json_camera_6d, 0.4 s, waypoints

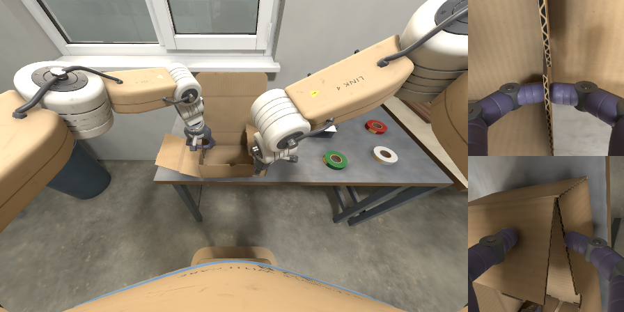R 87 11 542, 3 15 99, -25 96 -14, 42, tips 0 -34 146, 0 24 145. L -126 -32 647, 1 47 88, -100 -1 1, 0, tips 0 9 128, 0 -6 131. Base. Head 0 52. Camera 537, 0 -61 -79
{"right": {"position": [0.087, 0.011, 0.542], "rotation": [0.967, 0.246, -0.069, -0.253, 0.957, -0.139], "gripper": 0.042, "thumb": [0.000, -0.034, 0.146], "index": [0.000, 0.024, 0.145]}, "left": {"position": [-0.126, -0.032, 0.647], "rotation": [-0.010, 0.882, -0.472, -1.000, -0.005, 0.011], "gripper": 0.000, "thumb": [0.000, 0.009, 0.128], "index": [0.000, -0.006, 0.131]}, "base": [0.000, 0.000, 0.000], "head": [-0.001, 0.907]}

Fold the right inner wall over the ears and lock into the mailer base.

{"right": {"position": [0.074, 0.009, 0.552], "rotation": [0.974, 0.218, -0.069, -0.227, 0.954, -0.195], "gripper": 0.048, "thumb": [0.000, -0.038, 0.145], "index": [0.000, 0.033, 0.145]}, "left": {"position": [-0.125, -0.028, 0.648], "rotation": [-0.016, 0.878, -0.478, -1.000, -0.010, 0.015], "gripper": 0.000, "thumb": [0.000, -0.005, 0.120], "index": [0.000, 0.016, 0.114]}, "base": [0.000, 0.000, 0.000], "head": [-0.001, 0.904]}
